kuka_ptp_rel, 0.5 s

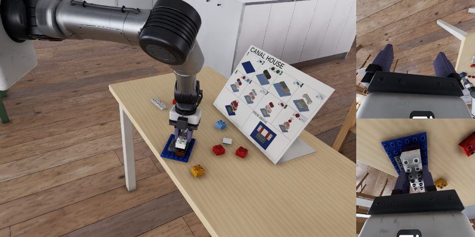R joints 73 122 -123 116 75 -43 9, 80 -605 61, 0 0 -100, -21 -98 0, 31. L joints 82 42 -74 106 85 -97 -113, 520 177 299, 7 -6 -100, 7 -100 7, 94. Torso joints 382. Base. Camera -675 -606 640, 83 3 -56, 6 -100 5

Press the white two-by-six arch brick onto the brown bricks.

R: PTP_REL {A1 -0.43, A2 -0.33, A3 -0.65, A4 -0.33, A5 -0.22, A6 1.08, A7 0.16}
R: GRIP(0.0)
L: PTP_REL {A1 -0.09, A2 0.03, A3 -0.03, A4 0.06, A5 -0.06, A6 0.06, A7 0.02}
